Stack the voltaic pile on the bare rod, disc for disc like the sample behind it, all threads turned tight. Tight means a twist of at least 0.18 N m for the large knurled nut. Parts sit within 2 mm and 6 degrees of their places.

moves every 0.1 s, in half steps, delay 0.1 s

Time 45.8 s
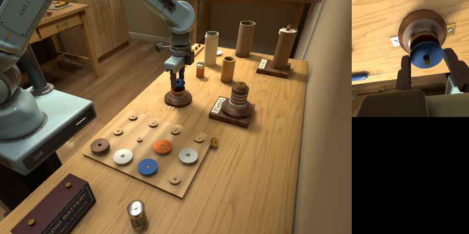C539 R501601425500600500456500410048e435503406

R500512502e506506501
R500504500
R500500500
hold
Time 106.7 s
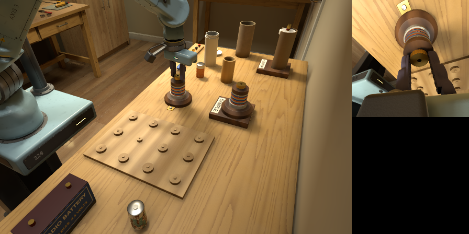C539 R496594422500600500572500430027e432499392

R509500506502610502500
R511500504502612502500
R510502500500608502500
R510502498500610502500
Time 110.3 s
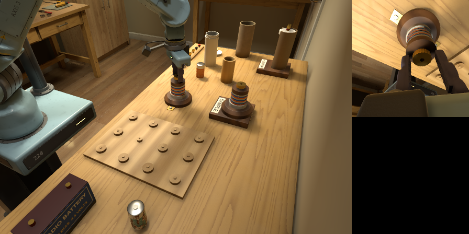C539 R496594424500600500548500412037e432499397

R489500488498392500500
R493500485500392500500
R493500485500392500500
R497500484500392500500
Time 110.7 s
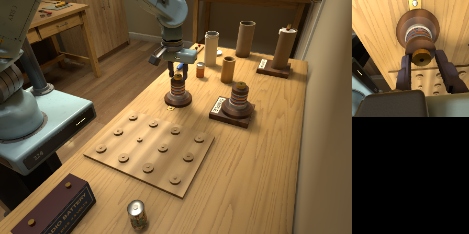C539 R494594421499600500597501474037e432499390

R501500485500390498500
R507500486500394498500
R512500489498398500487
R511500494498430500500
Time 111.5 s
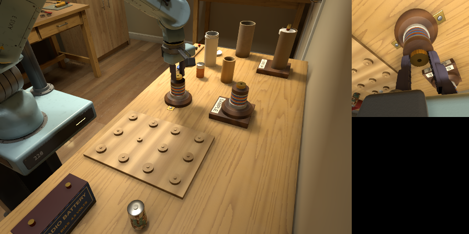C539 R496594418500600500572500569027e435502379

R500500500500502500500
R497500505500536500500
R495500507500580500500
R494500511500604500500e493490526
R497500513500610500500e494492528
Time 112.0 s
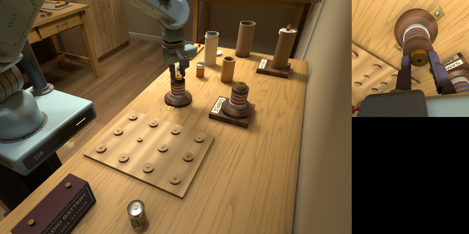C539 R495594418500600500589500546027e434501382

R499500513502610500500e493492534
R503500512502610500500
R504500511502612502500
R506500511500610502500
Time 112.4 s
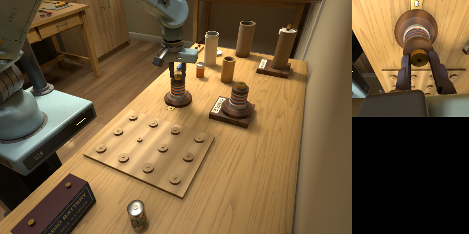C539 R495594421500600500594500466027e433499389

R508500509500610502500
R509500506500608500500
R511500504502608500500
R511500502502608502500
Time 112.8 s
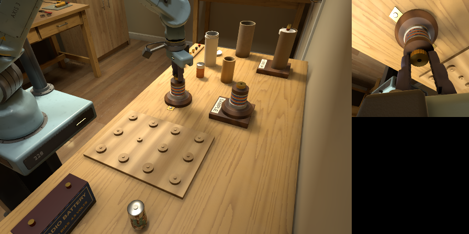C539 R497594423500600500539500408027e432499397

R512502499502610502500
R512502497500610502500
R511502494500610502500
R509502492502610502500
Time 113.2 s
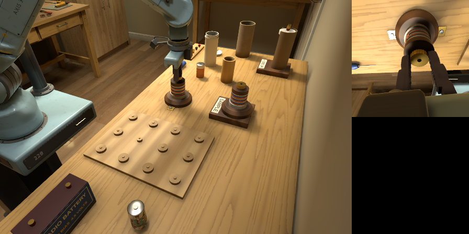C539 R499594423500600500461500408027e432500403

R506502491502608500500
R506502489500610500500
R502502489500610502500
R499502488502610502500
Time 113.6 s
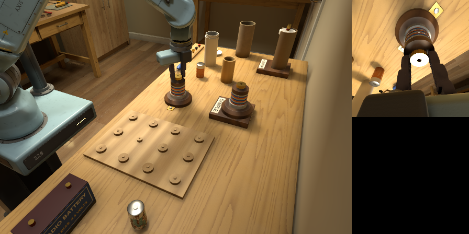C539 R501594421500600500406500466027e431500410

R497502488502610502500
R496502489500604502500
R496502493500572502500
R498502498500530500500
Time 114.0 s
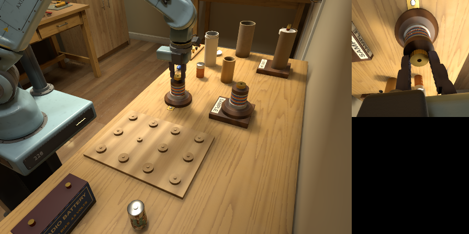C539 R501594418501600500411500545027e430501416

hold
hold
R500502500500498500510
hold
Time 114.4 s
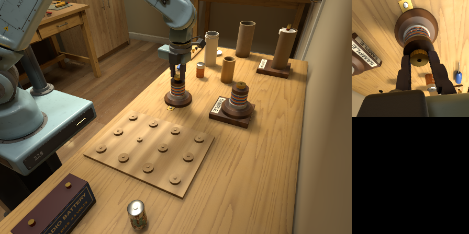C539 R501594418501600500418500557027e430501417

hold
hold
R500500502500496500500
R505500505500464500500
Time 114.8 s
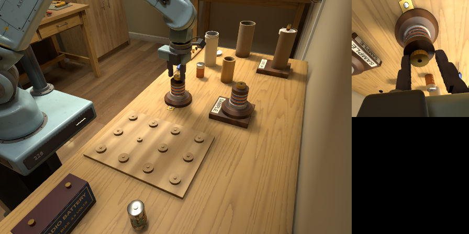C539 R501594418501600500417500556037e430501417

R510500508500420500500
R508500510500396498500
R503500514500390498500
R499498516498390498500
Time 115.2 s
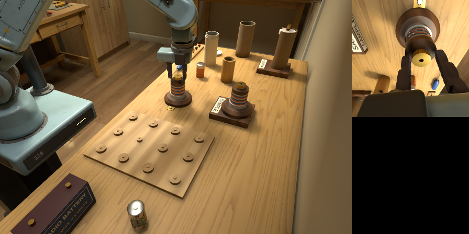C539 R502595420500600501401500511037e431501413

R495498515498390500500
R491500514500392500500
R488500513500390500500
R488500509500390498500
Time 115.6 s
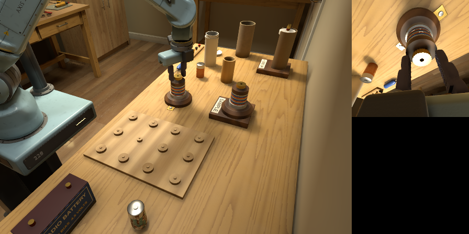C539 R501594423500600501424500435037e432501407

R485500505500392498500
R484500501498392498500
R484500501498390498500
R485500497498392500500
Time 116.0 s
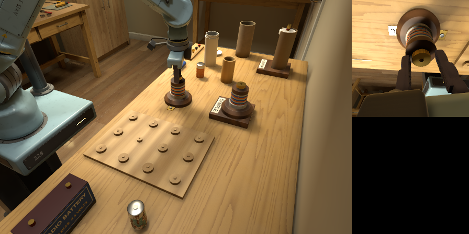C539 R498595424500600500496500400037e432499401

R484500493500392500500
R488500490500390500500
R489500488500392498500
R491500488498392498500
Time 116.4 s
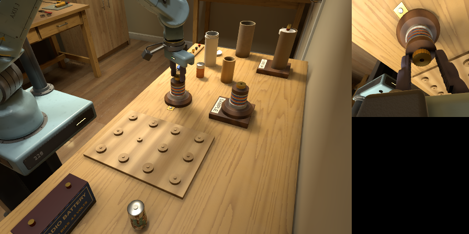C539 R495594423499600500570501429037e432499394

R493500485498392500500
R497500484498390500500
R502500481500390500500
R507500486500392500500
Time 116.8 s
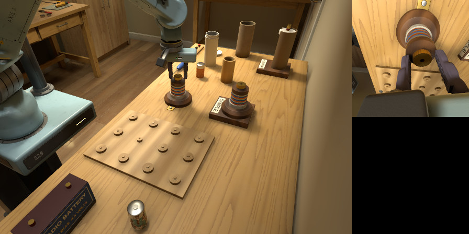C539 R494594420500600499600500502037e433500386

R512500489500396500487e516518460
R509500494500426500500
R503500497500468500500
hold
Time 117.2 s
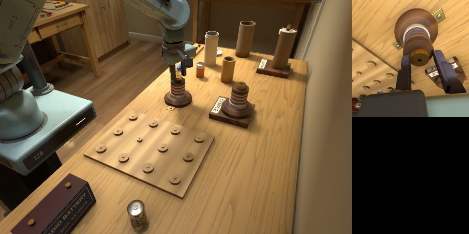C539 R496594418500600500574500567030e435502379

R498500500500500500494
hold
R498500500500502500500
R497500505500532500500
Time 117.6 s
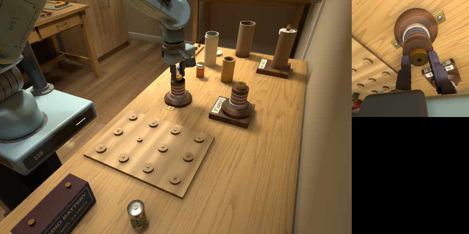C539 R496594418500600499572500569027e435503378

R493502508500574500500
R494502511502600500500
R497502513502608502500
R499502515502608502500
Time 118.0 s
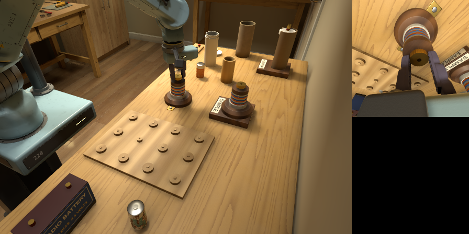C539 R495594419500600499595500530027e434501383

R501502514500610500500
R505502513500610500500
R507502513500612502500
R508502510502610502500
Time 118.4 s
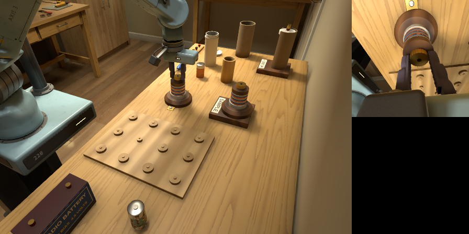C539 R495594421500600500588500452027e433499391

R510502508502608500500
R511502506502608500500
R513502503502610502500
R514502499502610502500
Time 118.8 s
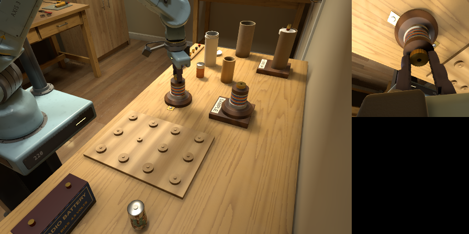C539 R497594423500600500524500403027e432499398

R514502497502610502500
R513502495500610502500
R510502492500610502500
R510502490500608500500
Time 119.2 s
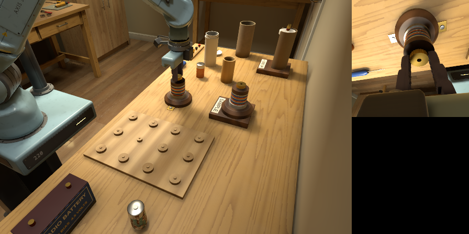C539 R500594423500600500446500416027e432500405

R508502488502610500500
R505502487502610500500
R501502487500610500500
R499502486500610502500
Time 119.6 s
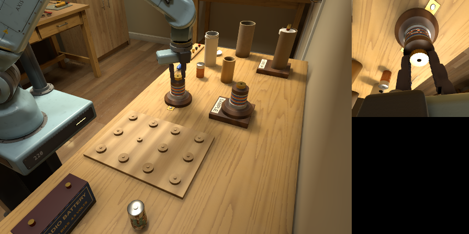C539 R501594421500600501402500482027e431500411

R497504486500610502500
R496502491500580502500
R497502495500536500500
hold
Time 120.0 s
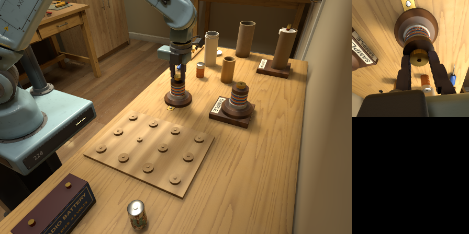C539 R501594418500600500415500553027e430501417

hold
R500500500500500500500
hold
hold
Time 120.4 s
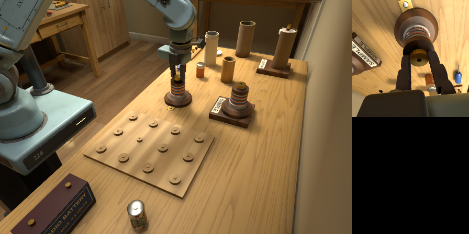C539 R501594418501600500418500557027e430501418

hold
R500500500500498500510
hold
hold
hold
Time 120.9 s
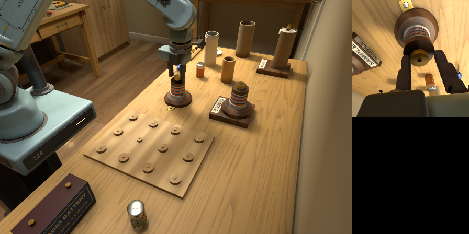C539 R501594418501600500417500556037e430501417

R500500500500496500500
R505500505500460500500
R510502508500416500500
R510502510498394498500
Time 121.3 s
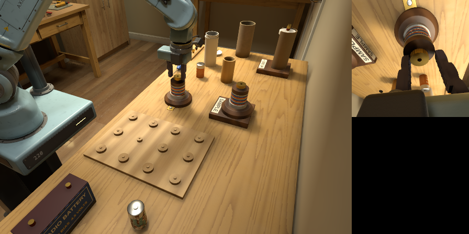C539 R502594419500600501408500538037e430501416

R505500513498390498500
R498498519500390498500
R493500516500390500500
R490500512498392500500
